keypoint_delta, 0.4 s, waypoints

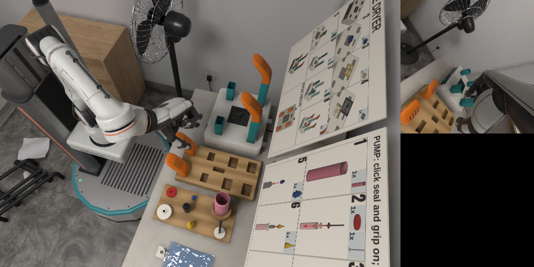R -62 763 436, 51 84 -15, 31 -2 95, 40, tips 21 24 177, 22 109 178, 9 62 105, -14 57 94, -30 56 84. Base. Camera 979, -4 87 50, 100 4 0

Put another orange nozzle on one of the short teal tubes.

R428599467493502497495504506t500500500i500500500m500500500r500500500l500500500 B500500500
